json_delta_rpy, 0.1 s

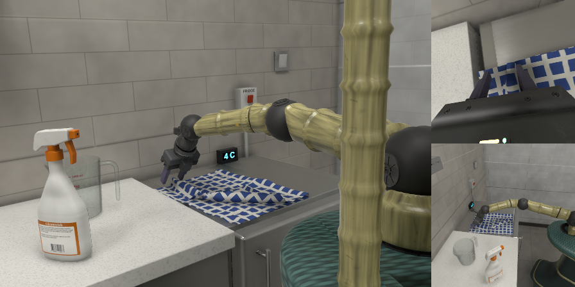R 783 358 37, 49 32 -81, 51 -86 -3, 55. Camera -432 353 401, 97 -11 -21, -13 -99 -5

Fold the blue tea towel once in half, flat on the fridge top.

{"arm": {"position": {"x": -0.5, "y": 0.3, "z": -0.3}}}
